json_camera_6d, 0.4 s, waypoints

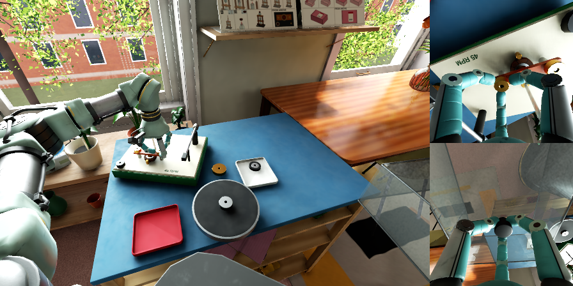R 456 106 235, 0 79 62, -91 -25 32, 15, tips 0 -13 144, 14 10 144, -13 10 145. L -198 35 686, 0 78 62, -100 2 -3, 28, tips 0 23 132, 19 -10 132, -18 -11 132. Base. Head 24 38. Camera 531, 0 -79 -62
{"right": {"position": [0.456, 0.106, 0.235], "rotation": [-0.409, 0.566, -0.716, -0.913, -0.249, 0.324], "gripper": 0.015, "thumb": [0.000, -0.013, 0.144], "index": [0.014, 0.010, 0.144], "middle": [-0.013, 0.010, 0.145]}, "left": {"position": [-0.198, 0.035, 0.686], "rotation": [0.035, 0.620, -0.784, -0.999, 0.023, -0.026], "gripper": 0.028, "thumb": [0.000, 0.023, 0.132], "index": [0.019, -0.010, 0.132], "middle": [-0.018, -0.011, 0.132]}, "base": [0.000, 0.000, 0.000], "head": [0.418, 0.664]}

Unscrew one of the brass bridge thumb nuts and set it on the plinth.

{"right": {"position": [0.455, 0.104, 0.234], "rotation": [-0.409, 0.566, -0.716, -0.913, -0.250, 0.324], "gripper": 0.041, "thumb": [0.003, 0.015, 0.124], "index": [-0.033, -0.014, 0.081], "middle": [0.033, -0.012, 0.093]}, "left": {"position": [-0.199, 0.035, 0.686], "rotation": [-0.450, 0.553, -0.701, -0.893, -0.278, 0.355], "gripper": 0.019, "thumb": [0.000, 0.018, 0.132], "index": [0.015, -0.008, 0.132], "middle": [-0.015, -0.008, 0.132]}, "base": [0.000, 0.000, 0.000], "head": [0.418, 0.664]}
